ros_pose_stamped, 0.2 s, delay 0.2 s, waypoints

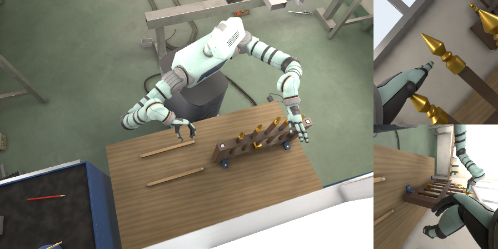R 410 -377 251, 68 -18 -71, 26 97 0, 34, tips 13 16 105, 18 62 105, 4 62 105. L 677 -11 314, 42 -17 -89, -82 34 -46, 24, tips 47 -87 62, 22 -120 82, 3 -128 85. Base. Camera 710 -614 1224, -33 26 -91, 60 80 1
right_pose: {position: {x: 0.4099, y: -0.3770, z: 0.2511}, orientation: {x: 0.120, y: 0.916, z: -0.051, w: 0.380}}
right_gripper: {position: 0.0337}
right_thumb: {thumb_x: 0.0125, thumb_y: 0.0159, thumb_z: 0.1048}
right_index: {index_x: 0.0183, index_y: 0.0622, index_z: 0.1054}
right_middle: {middle_x: 0.0037, middle_y: 0.0622, middle_z: 0.1049}
left_pose: {position: {x: 0.6768, y: -0.0114, z: 0.3142}, orientation: {x: -0.541, y: 0.807, z: -0.195, w: 0.131}}
left_gripper: {position: 0.0241}
left_thumb: {thumb_x: 0.0467, thumb_y: -0.0874, thumb_z: 0.0623}
left_index: {index_x: 0.0220, index_y: -0.1198, index_z: 0.0818}
left_middle: {middle_x: 0.0031, middle_y: -0.1284, middle_z: 0.0854}
base: {forward: 0.0000, left: 0.0000, turn_left: 0.000}

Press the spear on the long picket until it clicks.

right_pose: {position: {x: 0.4071, y: -0.3774, z: 0.2531}, orientation: {x: 0.120, y: 0.915, z: -0.051, w: 0.381}}
right_gripper: {position: 0.0343}
right_thumb: {thumb_x: 0.0119, thumb_y: 0.0147, thumb_z: 0.1046}
right_index: {index_x: 0.0187, index_y: 0.0628, index_z: 0.1054}
right_middle: {middle_x: 0.0037, middle_y: 0.0626, middle_z: 0.1050}
left_pose: {position: {x: 0.6549, y: -0.0574, z: 0.3642}, orientation: {x: -0.506, y: 0.827, z: -0.208, w: 0.128}}
left_gripper: {position: 0.0247}
left_thumb: {thumb_x: 0.0475, thumb_y: -0.0869, thumb_z: 0.0623}
left_index: {index_x: 0.0220, index_y: -0.1199, index_z: 0.0816}
left_middle: {middle_x: 0.0032, middle_y: -0.1280, middle_z: 0.0862}
base: {forward: -0.0005, left: -0.0002, turn_left: 0.000}
